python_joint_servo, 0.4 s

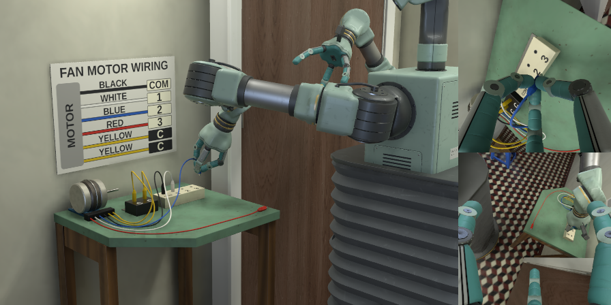R joints 78 36 -32 115 -99 109 -130, 391 -70 354, -6 77 -63, 100 4 -5, 142, tips 0 -82 147, 71 41 147, -71 41 147. L joints 101 29 -111 98 -140 83 -69, 629 164 102, 51 11 -85, -43 -82 -37, 5, tips 0 10 143, 9 -4 144, -10 -5 144. Torso joints 322. Base. Camera -655 1325 534, 69 -69 -22, -71 -71 0
right.servo_j([1.363, 0.633, -0.563, 2.011, -1.734, 1.901, -2.272])
right.gripper.move(0.142)
right.move_thumb(0.000, -0.082, 0.147)
right.move_index(0.071, 0.041, 0.147)
right.move_middle(-0.071, 0.041, 0.147)
left.servo_j([1.766, 0.510, -1.934, 1.719, -2.436, 1.451, -1.211])
left.gripper.move(0.005)
left.move_thumb(0.000, 0.010, 0.143)
left.move_index(0.009, -0.004, 0.144)
left.move_middle(-0.010, -0.005, 0.144)
torso.move(0.322)
base.move(0.000, 0.000, 0.000)

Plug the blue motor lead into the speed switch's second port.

right.servo_j([1.363, 0.633, -0.562, 2.012, -1.733, 1.900, -2.270])
left.servo_j([1.765, 0.263, -2.085, 1.293, -2.285, 1.556, -1.591])
left.gripper.move(0.028)
left.move_thumb(0.000, -0.009, 0.131)
left.move_index(-0.027, 0.011, 0.112)
left.move_middle(0.026, 0.010, 0.112)
